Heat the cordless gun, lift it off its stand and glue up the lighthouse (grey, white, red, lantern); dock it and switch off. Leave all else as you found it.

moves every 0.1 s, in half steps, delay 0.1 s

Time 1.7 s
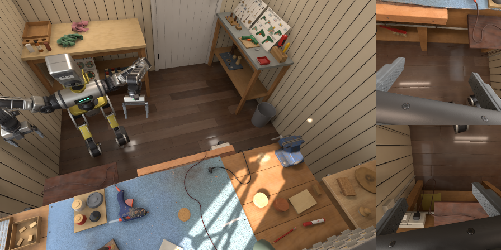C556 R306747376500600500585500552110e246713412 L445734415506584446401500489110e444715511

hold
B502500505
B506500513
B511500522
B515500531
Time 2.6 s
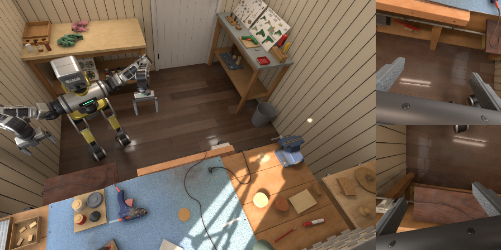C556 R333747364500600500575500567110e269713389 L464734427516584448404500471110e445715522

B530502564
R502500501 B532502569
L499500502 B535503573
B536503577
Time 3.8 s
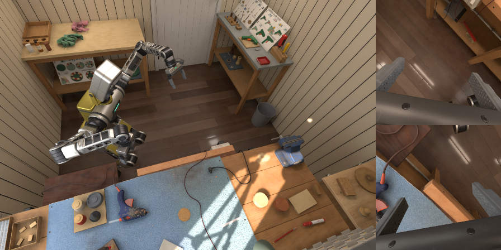C556 R445747365500600500517500599110e374712345 L508734496545584469443500418110e436716557

L501498498 B529502561
B526501555
B523501549
L498500499 B519501542
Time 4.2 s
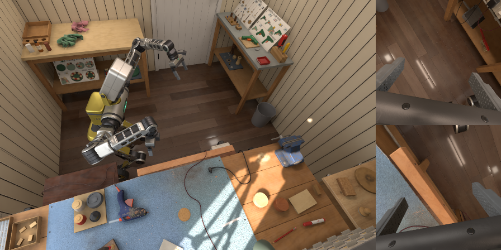C556 R474747378499600500499500600110e409712346 L512734518550584478460500409110e429715565

R498500499 B516500534
B512500525
B508500517
R498500499 L501500498500502500500 B504500509
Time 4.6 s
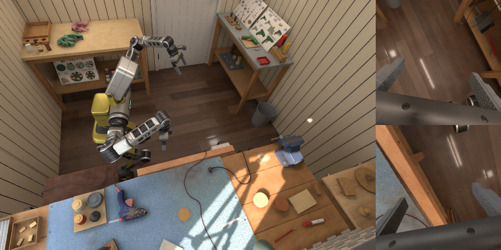C556 R487747387500600500489500599110e428713349 L512734530552584483469500405110e424715570

hold
hold
hold
hold
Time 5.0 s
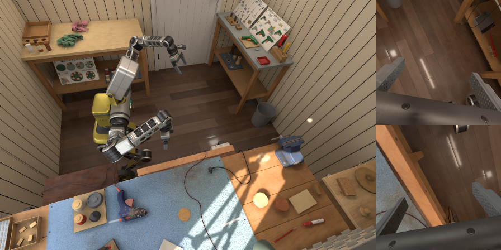C556 R488747388500600500488500599110e431713349 L512734531552584483469500405110e424715570

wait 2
R500496500
R500492500e500492500 Le499496504
R500488500e500486500 L500502500e498492506
R500486500e500484500 L500502500e498490506
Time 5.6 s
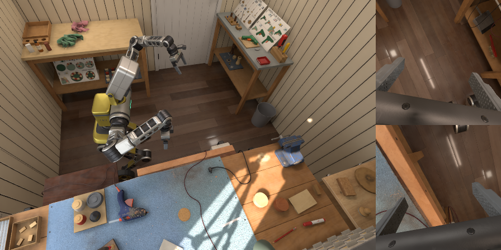C556 R488746388500600500488500599110e431712349 L512734531552584483469500405110e424715570

R500482500e500482500 Le498488506
R500478500e500478500 Le497486508
R500474500e500474500 Le497484509
R500472500e500470500 Le497482509
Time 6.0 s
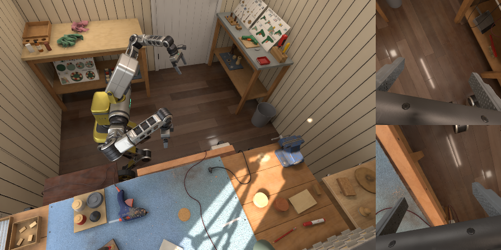C556 R488742388500600500488500599110e431708349 L512734531552584483469500405110e423712572

R500470500e500468500 Le497480509
R500466500e500466500 Le497478509
R500464500e500464500 Le499478510
R500462500e500462500 L500502500e499476510
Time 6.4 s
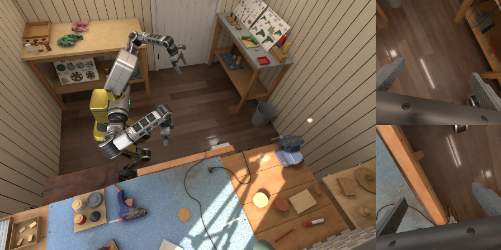C556 R488735388500600500488500599110e431701349 L512734531552584483469500405110e423708574

R500460500e500460500 Le499476510
R500458500e500460500 Le499474510
R500458500e500460500 Le499474508
R500458500e500460500 Le499474508
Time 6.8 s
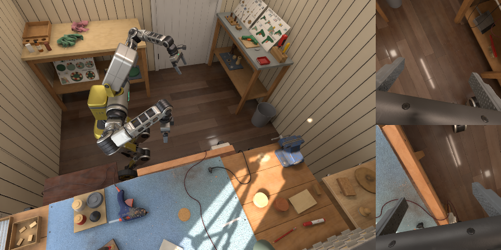C556 R488726388500600500488500599110e431692349 L512734531552584483469500405110e422702576

R500456500e499458502 Le499474508
R500456500e499458502 Le499474508
R500456500e499458502 Le500474506
R500460500e500460500 Le500474506
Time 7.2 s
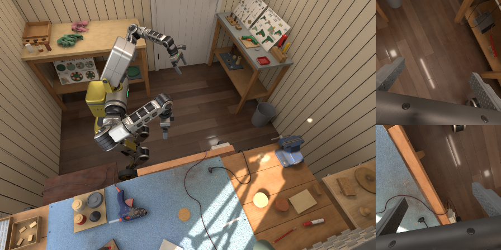C556 R488716388500600500488500599110e431683350 L512734531552584483469500405110e422697578

R500460500e500460500 Le502472507
R500460500e500460500 Le502470505
R500462500e500460500 Le502472505
R500462500e500462500 Le502472505
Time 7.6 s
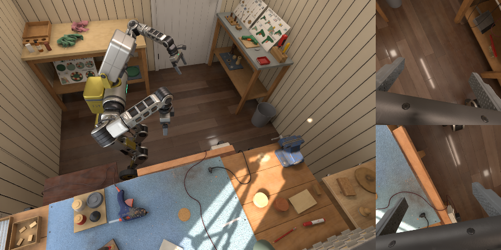C556 R488707388500600500488500599110e431673350 L512734531552584483469500405110e423690579

R500462500e501462498 Le502472505
R500466500e501462498 Le503470503
R500468500e501462498 L500498500e503470503
R500470500e501466498 Le505472504
